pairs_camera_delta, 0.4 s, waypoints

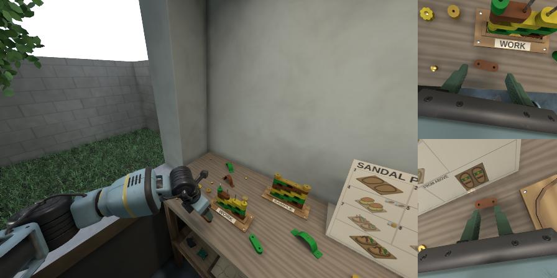R 629 401 257, 31 72 62, 63 33 -70, 29. L -23 280 549, 28 73 63, 68 32 -67, 74. Base. Camera 551, 0 -90 -43

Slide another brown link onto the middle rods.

R: position x=+5 y=+11 z=+6 rotation rx=+0.1 ry=+0.1 rz=-0.1 | L: position x=+0 y=+0 z=+0 rotation rx=+0.2 ry=-0.4 rz=-0.1 | base forward=+0 left=+0 turn_left=+0.0
